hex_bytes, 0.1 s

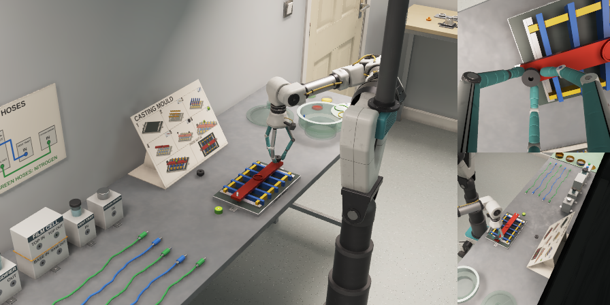R 189 1227 2059, 1 100 0, -99 1 -14, 28, tips 0 -23 201, 17 9 201, -15 10 200. Base. Camera 1298, 0 51 86, 100 0 0

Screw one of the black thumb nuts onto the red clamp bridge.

82282F7FC7FB8007D6D638007F080280D80D7FC7F28088047FF7FB7FE
